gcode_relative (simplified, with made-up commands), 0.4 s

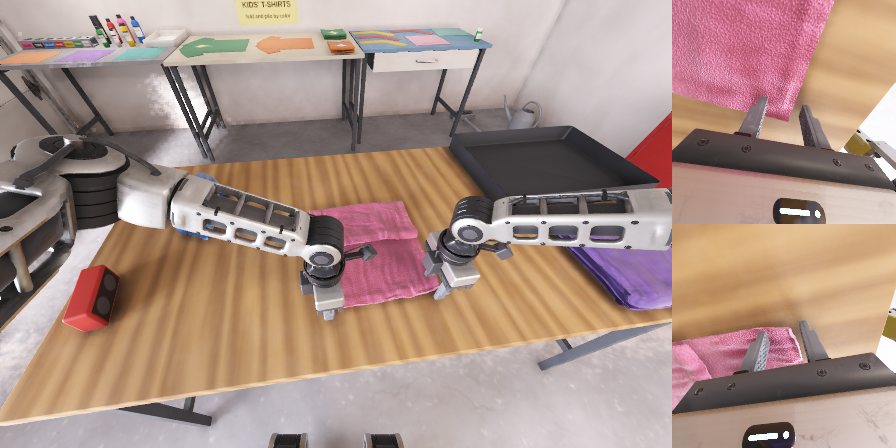R 392 -219 16, 0 0 -100, -99 -17 0, 43. L 348 19 16, 0 0 -100, -98 -18 0, 46. Base. Head 0 48. Camera 118 0 518, 67 0 -74, 0 -100 0

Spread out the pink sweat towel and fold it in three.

T1 G91 G1 X0.0 Y0.0 Z-2.7 A0.0 B0.0 C0.0 S43.0
T2 G91 G1 X-0.1 Y0.0 Z-1.3
